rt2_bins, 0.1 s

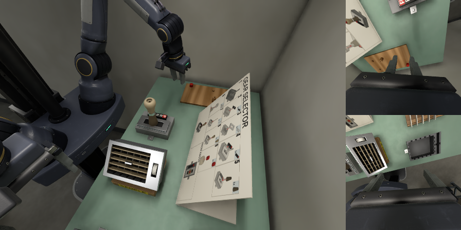R 380 -219 284, 0 0 -100, 0 -100 0, 110. L 390 338 176, 5 20 -98, -97 23 0, 33. Base. Camera 632 -181 592, -31 58 -75, 89 45 -2

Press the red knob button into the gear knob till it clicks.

0 128 128 128 128 128 128 0 128 144 120 134 129 139 179 128 128 128
